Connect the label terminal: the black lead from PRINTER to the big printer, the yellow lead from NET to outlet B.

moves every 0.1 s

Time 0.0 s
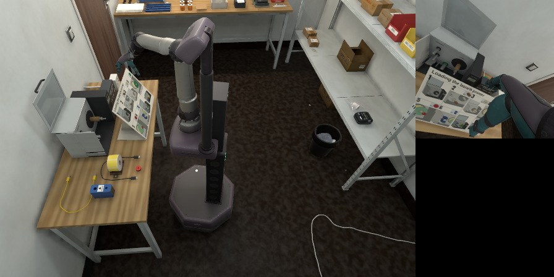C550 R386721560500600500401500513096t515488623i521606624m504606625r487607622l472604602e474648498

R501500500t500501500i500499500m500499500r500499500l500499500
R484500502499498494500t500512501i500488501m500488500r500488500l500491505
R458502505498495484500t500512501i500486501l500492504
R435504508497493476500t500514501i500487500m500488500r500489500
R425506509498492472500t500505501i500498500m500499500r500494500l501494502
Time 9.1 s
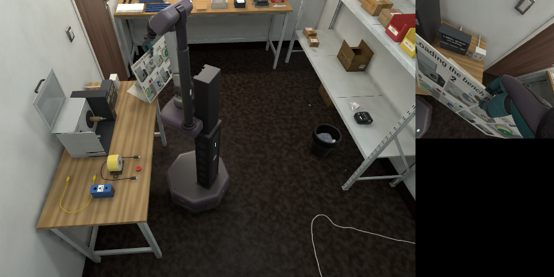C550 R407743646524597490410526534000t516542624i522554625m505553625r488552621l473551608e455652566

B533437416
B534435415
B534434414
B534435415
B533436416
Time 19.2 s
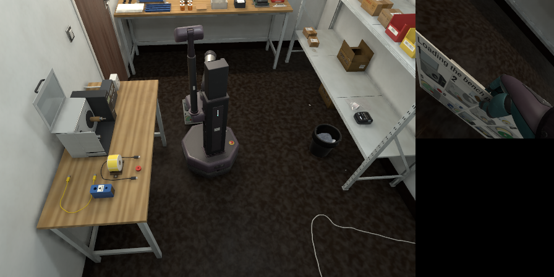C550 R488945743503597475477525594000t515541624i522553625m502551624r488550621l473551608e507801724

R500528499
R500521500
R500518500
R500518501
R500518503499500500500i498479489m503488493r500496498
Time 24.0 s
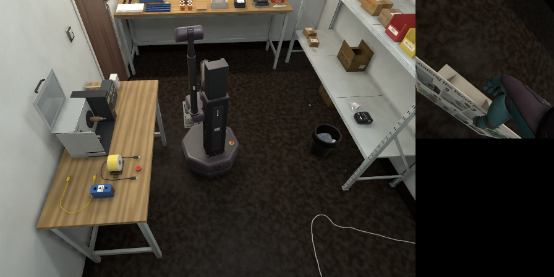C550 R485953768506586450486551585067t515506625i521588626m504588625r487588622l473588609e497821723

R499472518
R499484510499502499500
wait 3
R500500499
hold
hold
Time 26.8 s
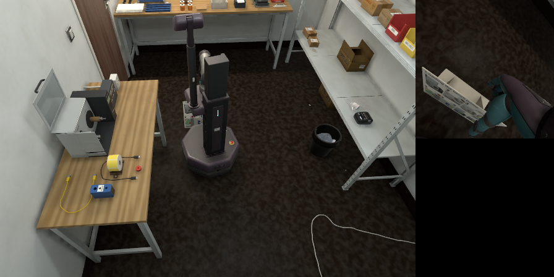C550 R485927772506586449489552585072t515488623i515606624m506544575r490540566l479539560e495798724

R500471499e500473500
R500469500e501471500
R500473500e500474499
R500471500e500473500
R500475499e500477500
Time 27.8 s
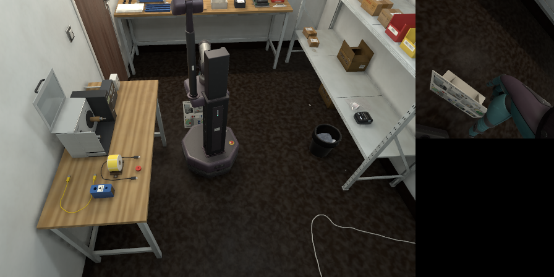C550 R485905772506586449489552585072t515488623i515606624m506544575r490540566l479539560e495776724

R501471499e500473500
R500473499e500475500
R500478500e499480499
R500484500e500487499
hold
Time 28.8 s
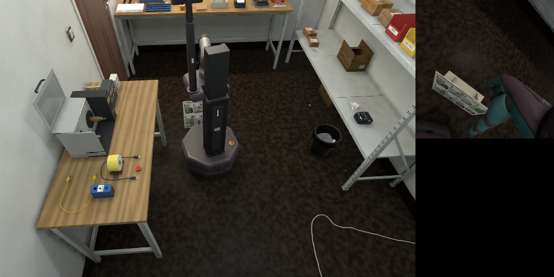C550 R485892772506586450488551585068t515490624i515603625m506544575r490540566l479539560e495764724

R501426499508500504500t500512501i500488501
R501421497508500504500t500512498i500487495
R500420497508500504500t500510493i500489490
R501420498507501505500t500511487i501487483
R501420498507501505500t500511485i501489487
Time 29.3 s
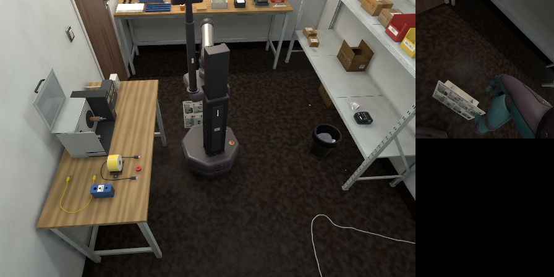C550 R485860772500592461486539591035t516511615i516579611m506544575r490540566l479539560e500731720

R501420498507501505500t501512489i501490493
R501421498508501504500t501511494
R501421498508501505500t500506497i500497498m500500499r500500499l500500499
R501421498507500505500t500503499i500496500r499500500l501500500
R502421498507500505500i500497500r500500501
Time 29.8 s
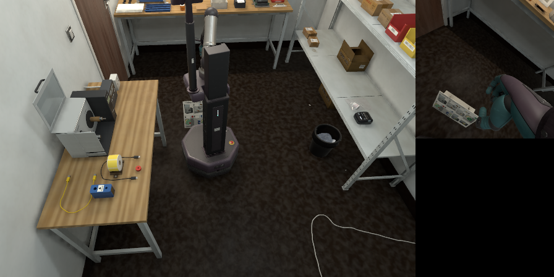C550 R485827772493596472485527595019t516523606i517570607m506544574r490540566l479539559e507705707

R501421498507501504500r500500501
R501421498508501504500t500501500i500498500
R501421498508501504500t501509497i502490496m500500498r500500498l500500498
R501421498507501505500t501502500i500500501m500500501r500500499l499500500
R502421498507501505500i500503501r500500501l500500501
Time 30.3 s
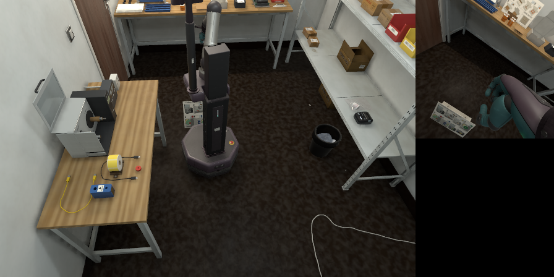C550 R485795772487598483485515598012t517527605i518565607m506544573r490540565l478539559e512687688

R501421498507502505500i499505502r500500501l500500501
R501421498508502505500
R501422498508502505500
R501422498508501504500
R501426498507501504500
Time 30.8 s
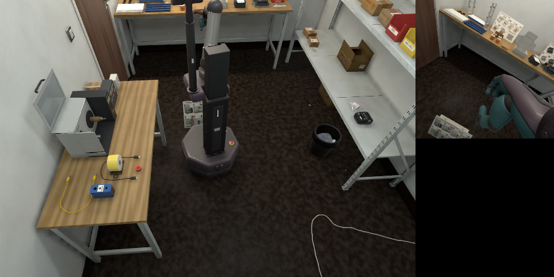C550 R485762772480598494487503599016t517525606i517569608m506544575r490540566l478539560e513676670

R501446498505501503500
hold
R501490499
hold
hold
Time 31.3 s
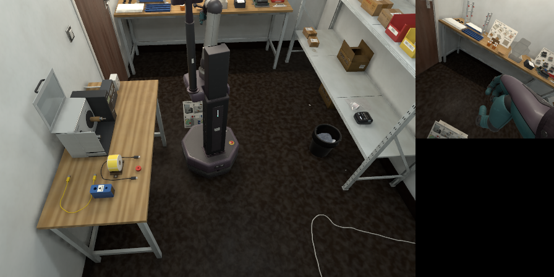C550 R485752772478597497488500599016t517525606i517569608m506544575r490540566l478539560e512674663

hold
hold
hold
hold
R501500498
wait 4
B498502504
B495506510
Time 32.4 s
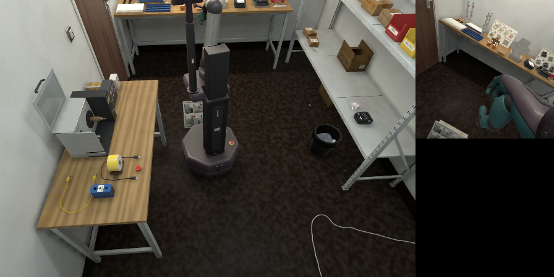C550 R485752772478597497487500599016t517525606i517569608m506544575r490540566l478539560e512674663

B490511518
B486516526
B482520533
B478524540
B474527547
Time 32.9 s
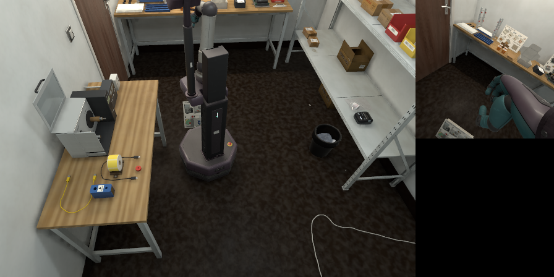C550 R465752758478597495478500597016t517525606i517569608m506544575r490540566l478539560e502673652

B471531554
B468534560
R500499499 B465538565
B461540570
B458542574
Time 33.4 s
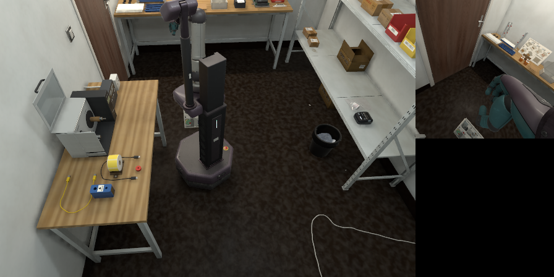C550 R426752723480597490457500590016t517525606i517569608m506544575r490540566l478539560e486673628

B456544579
B455546582
B453547584
B452548586
B451549588
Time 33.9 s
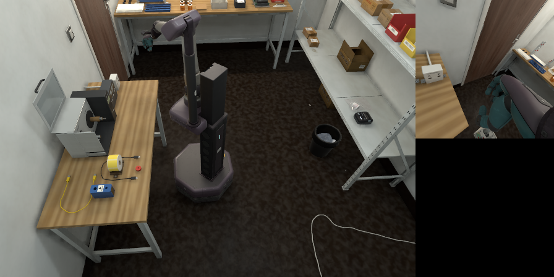C550 R387752663484597485432500573016t517525606i517569608m506544575r490540566l478539560e473673590

B450550588
B450550588
B451549587
B452547586
B454546583
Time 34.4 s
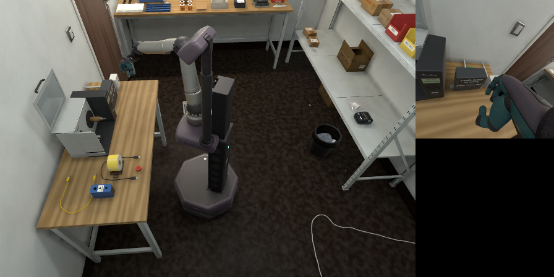C550 R368752589489598481413500549016t517525606i517569608m506544575r490540566l478539560e472673547

B455545580
B457544577
B460542573
B463539568
B466536563
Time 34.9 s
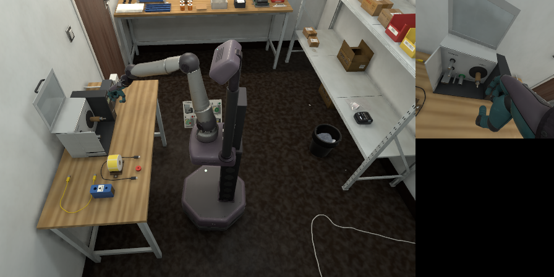C550 R370752524495598479403500523016t517525606i517569608m506544575r490540566l478539560e481674511

B468533557
B472529551
B476525545
B480522538
B484518530
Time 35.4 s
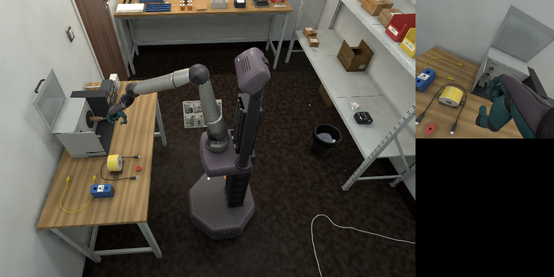C550 R381752483499598478400500505016t517525606i517569608m506544575r490540566l478539560e493674490

B488514523
B492509515
B496504507
hold
hold
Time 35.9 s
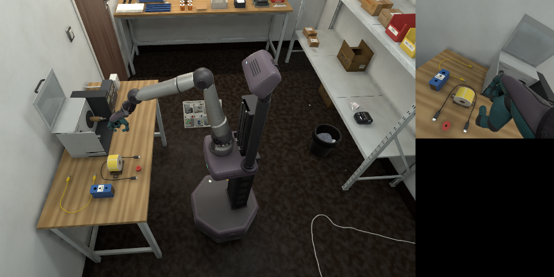C550 R386752472500598478400500501016t517525606i517569608m506544575r490540566l478539560e497674484

R505499503502513499500
R510497503504527499500
R514494504506538499500
R514493504506541499500
R513493506506542498500
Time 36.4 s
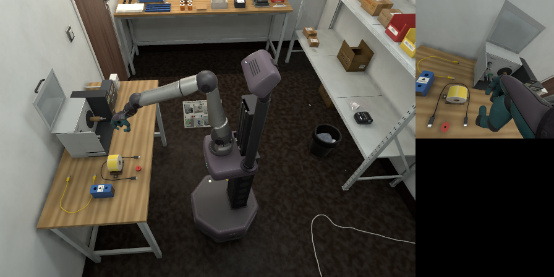C550 R389751474495599484406501535016t517525606i517569608m506544575r490540566l478539560e502671475

R511493507506543497500
R511493508506543497500
R511494508506543496500
R511498507505543495500
R510503506504543494500
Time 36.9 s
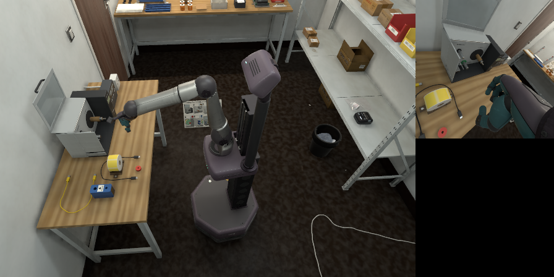C550 R393749477493600494443501582016t517525606i517569608m506544575r490540566l478539560e499672468

R508514506503543494500
R505527504503541494500
R499548501502531495500e452522487
R493566497501519497500
R491578497
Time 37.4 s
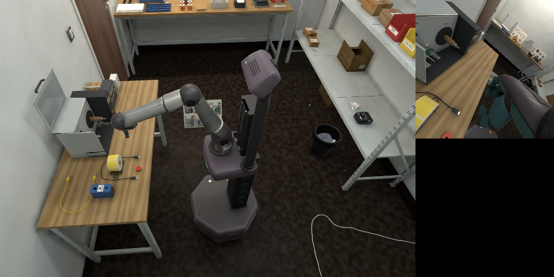C550 R394763478499600500490500599016t517525606i517569608m506544575r490540566l478539560e482679462

R492583496
R495584497
R498580498
R500556500500500500500
R502530501
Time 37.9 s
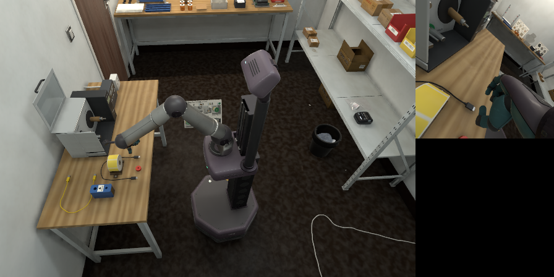C550 R391796477500600500492500600016t517525606i517569608m506544575r490540566l478539560e467691456

hold
hold
hold
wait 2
R500511502
R500524503500501500500
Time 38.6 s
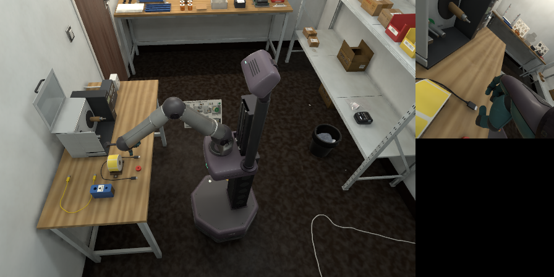C550 R392798477500600500492500600016t517525606i517569608m506544575r490540566l478539560e465692456

R499535505e481518499
R499538505
R500538505499501500500
R501536505
R501529504
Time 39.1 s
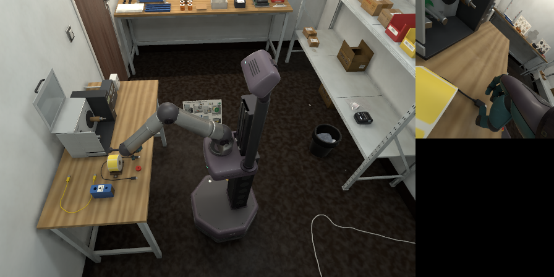C550 R391814478500600500494500600016t517525606i517569608m506544575r490540566l478539560e458699455

R501521502
R501515501
R501513501
R500509501
hold
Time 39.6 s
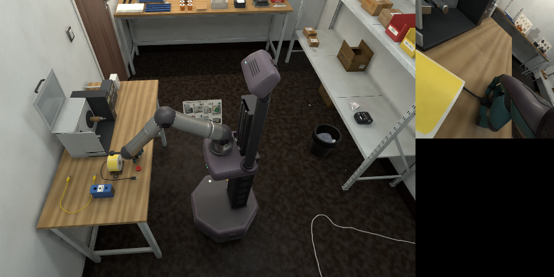C550 R391821479500600500494500600016t517525606i517568607m506544575r490540566l478539560e455704453

hold
Ri500501501
R501502500500500500500
hold
Rt500499501i499502502
Rt500505500i500496501
hold
Rt501504500
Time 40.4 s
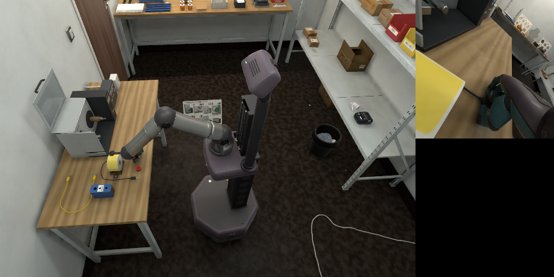C550 R391821479500600500494500600011t517529606i517566607m506544575r490540566l478539560e455704453

Rt501502500i501496501
Ri500496501
Rt500497501i500496501
Ri500496501
Rt500497500i501496500
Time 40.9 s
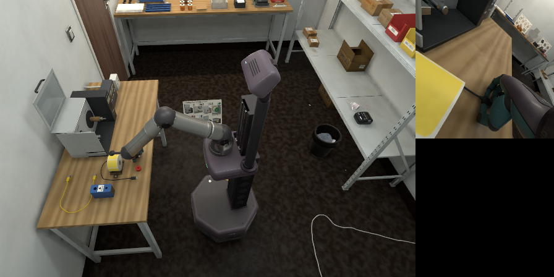C550 R391821479500600500494500600009t517529606i518562607m506544574r490540566l478539560e455704453

Ri501496501
Ri500496501
Ri500496501
Ri500496500
Ri500498500
Rt500503499m500500499r500500499l501500499
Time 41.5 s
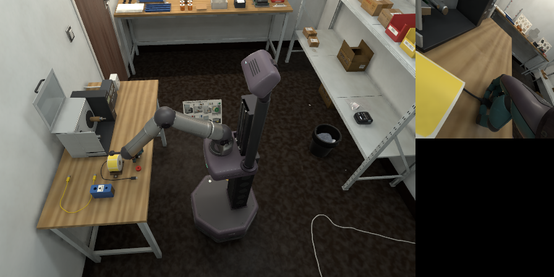C550 R391821479500600500494500600008t518527606i519557607m506544574r490540566l478539560e455704453

Rt500505499i500497499m500500497r500500497l501500497
hold
Rt500504499i501496499m500500497r500500497l501500497
Ri501495498m500500497r500500497l501500497
Rm500500497r500500497
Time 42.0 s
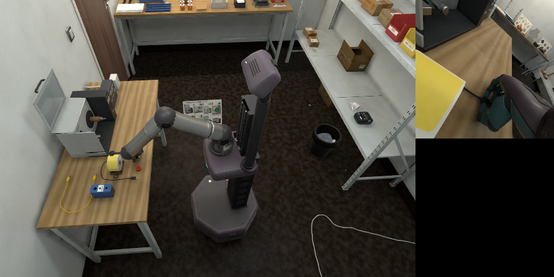C550 R391821479500600500494500600006t518530607i519558608m506544570r490540561l479539555e455704453

Rm500500497r500500497l500500498
Rm500500497r500500497l500500498
hold
Rm500500497r500501498l500501498
R501500500
R500497500
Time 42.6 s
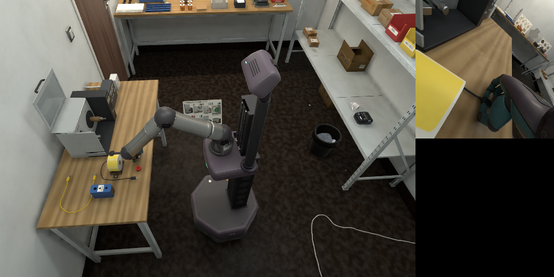C550 R391821479500600500494500600006t518531607i519559608m506544565r490540558l479540552e455704453

R499492500m500501498r499501499l500501499
R497486499500499499500
R494479498500497499500
R490472497500496498500r500502499l500501499
R484464495500494498500
